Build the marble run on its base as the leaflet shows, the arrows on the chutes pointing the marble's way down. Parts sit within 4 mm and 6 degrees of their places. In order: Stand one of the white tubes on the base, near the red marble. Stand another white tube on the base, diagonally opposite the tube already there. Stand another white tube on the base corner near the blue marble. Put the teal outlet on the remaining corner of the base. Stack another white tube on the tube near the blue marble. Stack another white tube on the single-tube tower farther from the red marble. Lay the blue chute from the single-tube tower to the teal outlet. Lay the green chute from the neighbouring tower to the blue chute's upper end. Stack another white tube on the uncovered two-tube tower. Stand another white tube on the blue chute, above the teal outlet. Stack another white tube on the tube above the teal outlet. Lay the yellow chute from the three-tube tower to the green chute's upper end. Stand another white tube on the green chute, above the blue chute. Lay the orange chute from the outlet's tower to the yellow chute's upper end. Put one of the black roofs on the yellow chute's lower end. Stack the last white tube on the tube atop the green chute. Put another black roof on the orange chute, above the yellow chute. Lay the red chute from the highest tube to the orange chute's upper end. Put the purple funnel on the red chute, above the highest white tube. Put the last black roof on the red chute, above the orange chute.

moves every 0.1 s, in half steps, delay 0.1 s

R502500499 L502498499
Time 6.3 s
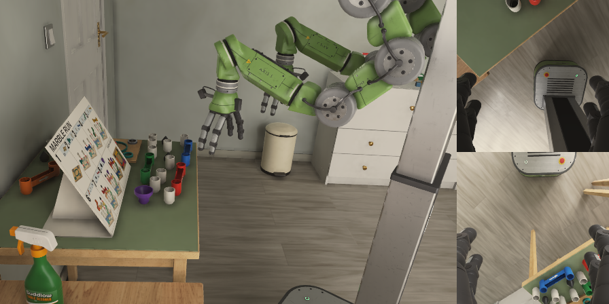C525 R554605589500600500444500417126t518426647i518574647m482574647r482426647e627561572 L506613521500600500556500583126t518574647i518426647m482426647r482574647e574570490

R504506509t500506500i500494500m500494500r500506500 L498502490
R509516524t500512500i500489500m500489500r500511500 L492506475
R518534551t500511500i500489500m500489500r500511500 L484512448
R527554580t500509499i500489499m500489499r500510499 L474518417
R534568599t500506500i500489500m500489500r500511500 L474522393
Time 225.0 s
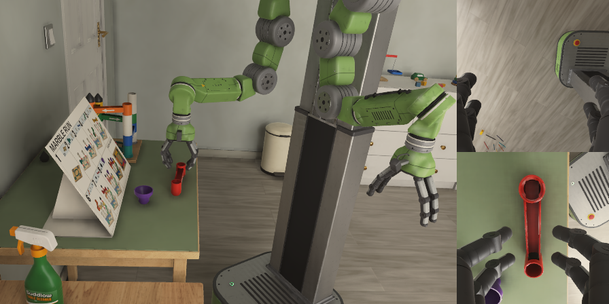C525 R473654560500600500600500498046t519469646i518531647m482531647r482469647e537586603 L616621463500600500444500583126t518574647i518426647m482426647r482574647e586580530

R500546500t500508498i500488497m500488497r500512497
R500558500t500501500i500498500m500498500r500502500
R501556501500502500500t500505499i500492498m500492498r500508498
R501542501t500499501i500503501m500503501r500497501
R501524501
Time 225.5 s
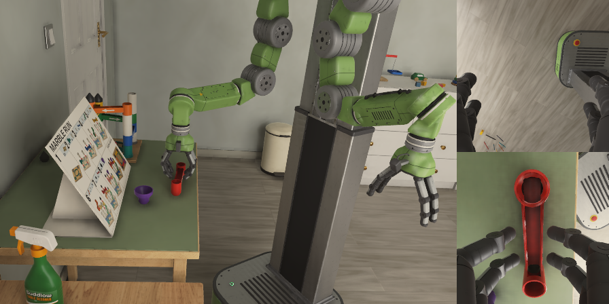C525 R473664560500600500600500498035t519473646i518524646m482524646r482476646e535587602 L616621463500600500444500583126t518574647i518426647m482426647r482574647e586580530

R500510503
R500506503
hold
hold
hold
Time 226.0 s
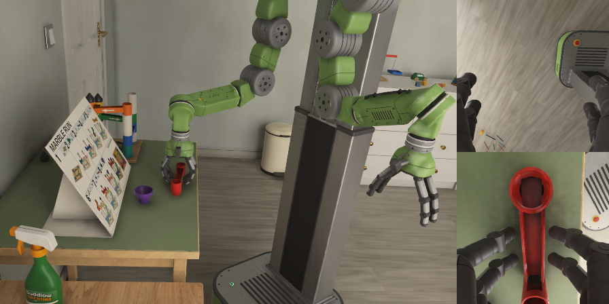C525 R473668560500600500600500497037t519473646i518526646m482526646r482474646e535587602 L616621463500600500444500583126t518574647i518426647m482426647r482574647e586580530

Rt500505500i500495500m500495500r500505500
Rt500511500i500490500m500490500r500510500
Rt500511500i500489500m500489500r500511500
Rt500504499i500494499m500494499r500506499
Rt500513494i500480492m500480492r500519492
Rt500525487i500464480m500464480r500535480
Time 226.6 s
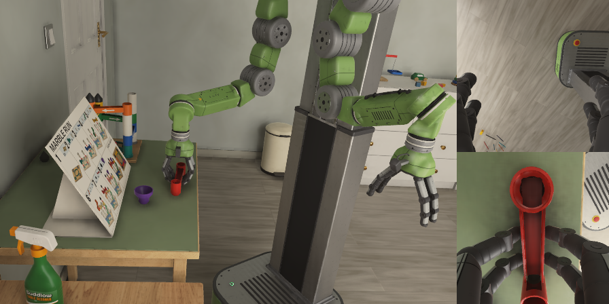C525 R473668560500600500600500497022t519481647i518519647m482519647r482481647e535587602 L616621463500600500444500583126t518574647i518426647m482426647r482574647e586580530

Rt500530483i500458473m500458473r500542473
Rr500541474
R500490500
R500472500r500540475
R492448512
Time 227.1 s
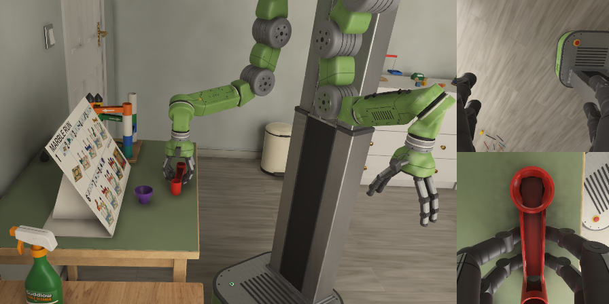C525 R473668560500600500600500497018t519483645i518518646m482517645r482483645e535587602 L616621463500600500444500583126t518574647i518426647m482426647r482574647e586580530

R477424534500498500500
R460412556
R448414572501498499500
R441418582501496499500
R436420585
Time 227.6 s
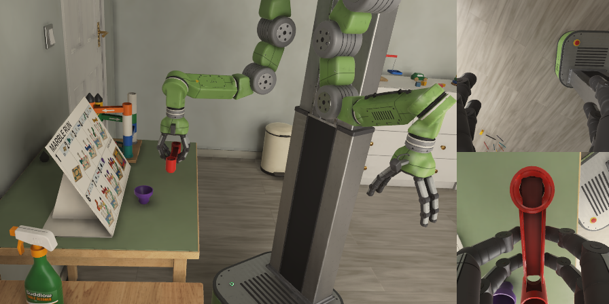C525 R466650569500600499600500499018t519483645i518518646m482517645r482483645e536585602 L616621463500600500444500583126t518574647i518426647m482426647r482574647e586580530

R435422587503494500500
R435422587503494500500
R436422588503494500500
R437422586
R437422586501496499500
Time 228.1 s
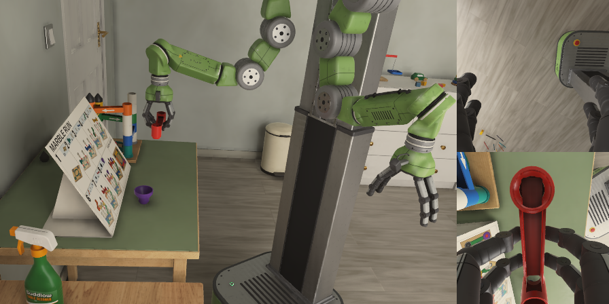C525 R450630591500600500600500503018t519483645i518518646m482517645r482483645e525581601 L616621463500600500444500583126t518574647i518426647m482426647r482574647e586580530

R436422588500494500500
R439426585
R444430576
R456442560
R471460541e467462513
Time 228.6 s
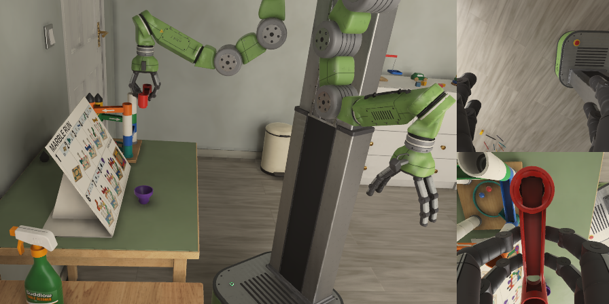C525 R434611612500600499600500506018t519483645i518518646m482517645r482483645e507571605 L616621463500600500444500583126t518574647i518426647m482426647r482574647e586580530

R487478523
R496490510501498501500
hold
R503498500501500501500
hold
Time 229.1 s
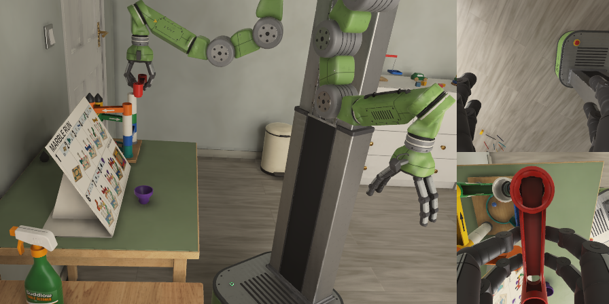C525 R429605618500600500600500507018t519483645i518518646m482517645r482483645e502566607 L616621463500600500444500583126t518574647i518426647m482426647r482574647e586580530

hold
hold
hold
R504500498
hold
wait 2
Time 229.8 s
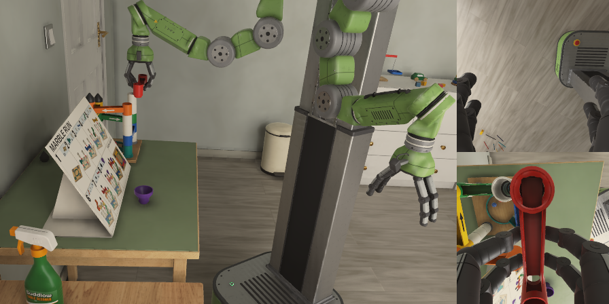C525 R430606618500600500600500507018t519483645i518518646m482517645r482483645e502566607 L616621463500600500444500583126t518574647i518426647m482426647r482574647e586580530

R496500502
R490502499
R484504499
R482506499
R480508498500498500500
R480508498
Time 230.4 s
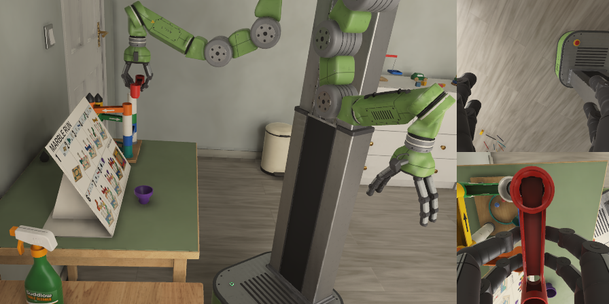C525 R426607618500600500600500507018t519483645i518518646m482517645r482483645e499566607 L616621463500600500444500583126t518574647i518426647m482426647r482574647e586580530

R482508499
R484508499500500500500t499528485i500458473
R487508499
R490508499500500500500
R493508499
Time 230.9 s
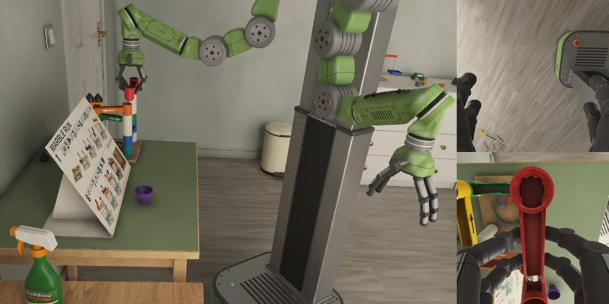C525 R421609617501600500600499508018t518483645i518517645m482517645r482483645e495566608 L616621463500600500444500583126t518574647i518426647m482426647r482574647e586580530

R494506500
R499506501
R501504501
R503506500
R503510500
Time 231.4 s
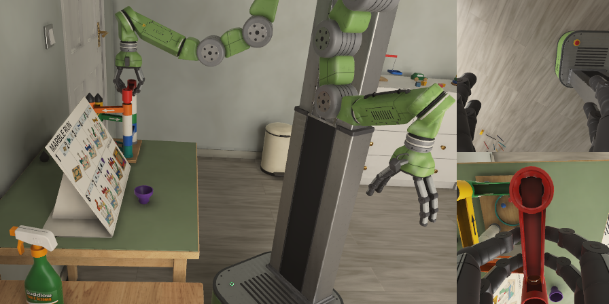C525 R420612617501600500600499508018t518483645i518517645m482517645r482483645e494566608 L616621463500600500444500583126t518574647i518426647m482426647r482574647e586580530

R503514500
R503516500
R503522500
R503526500
R506526500
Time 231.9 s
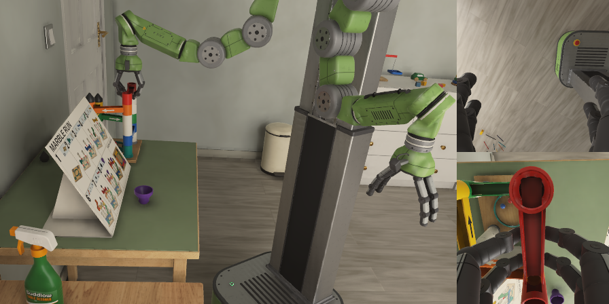C525 R419615617500600500600500508018t518483645i518517645m482517645r482483645e494567607 L616621463500600500444500583126t518574647i518426647m482426647r482574647e586580530

R506526500t500528484i500459474r500540475
hold
hold
R504514501t500522489i500468483m500468483r500532483
R504502501t500508497i500488496m500488496r500512496
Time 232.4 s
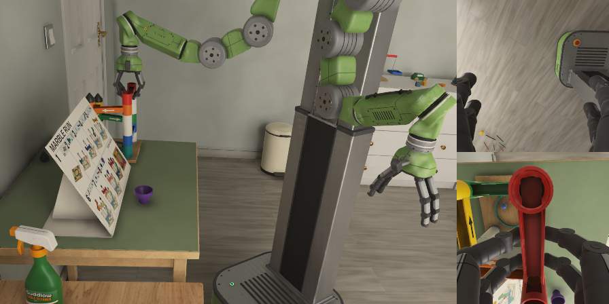C525 R420615617499600500600501508018t518483645i518517645m482517645r482483645e494568607 L617622463500600500444500583126t518574647i518426647m482426647r482574647e586580530

R504502501t500499500i500500501m500500501r500500501
R503502500t500499500i500501500m500501500r500499500
Rt500499500i500501500m500501500r500499500
Rt500498500i500501499m500501499r500499499
Rt500495500i500505500m500505500r500495500
